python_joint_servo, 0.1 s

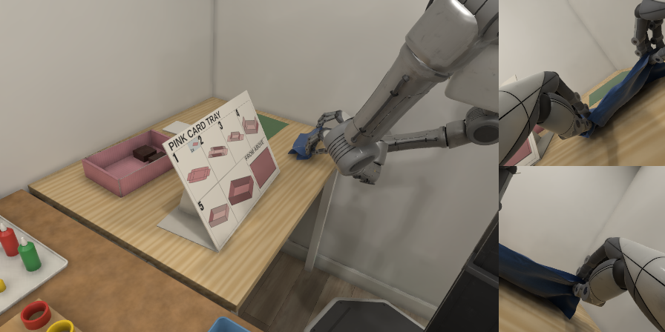R joints -3 20 -24 73 17 32 1, 590 -265 56, 81 26 -53, 50 15 85, 0, tips 18 44 133, 24 58 135, 7 60 135, -11 54 131. L joints 29 -3 -95 56 -44 -88 122, 514 -104 40, 64 10 -77, -76 -12 -64, 0, tips 17 -42 134, 26 -55 136, 6 -55 135, -11 -51 132. Torso joints 941. Base. Camera -43 835 630, 57 -62 -54, -70 -71 7
right.servo_j([-0.049, 0.344, -0.417, 1.280, 0.301, 0.552, 0.026])
right.gripper.move(0.000)
right.move_thumb(0.018, 0.044, 0.133)
right.move_index(0.024, 0.058, 0.135)
right.move_middle(0.007, 0.060, 0.135)
right.move_ring(-0.011, 0.054, 0.131)
left.servo_j([0.499, -0.049, -1.656, 0.972, -0.766, -1.531, 2.134])
left.gripper.move(0.000)
left.move_thumb(0.017, -0.042, 0.134)
left.move_index(0.026, -0.055, 0.136)
left.move_middle(0.006, -0.055, 0.135)
left.move_ring(-0.011, -0.051, 0.132)
torso.move(0.941)
base.move(0.000, 0.000, 0.000)

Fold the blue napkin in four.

right.servo_j([-0.050, 0.346, -0.419, 1.273, 0.302, 0.560, 0.027])
right.move_thumb(0.018, 0.050, 0.131)
right.move_index(0.023, 0.054, 0.133)
right.move_middle(0.007, 0.058, 0.134)
right.move_ring(-0.011, 0.055, 0.131)
left.servo_j([0.498, -0.051, -1.657, 0.971, -0.767, -1.532, 2.134])
left.move_thumb(0.018, -0.052, 0.131)
left.move_index(0.024, -0.048, 0.133)
left.move_middle(0.006, -0.052, 0.134)
left.move_ring(-0.012, -0.052, 0.132)
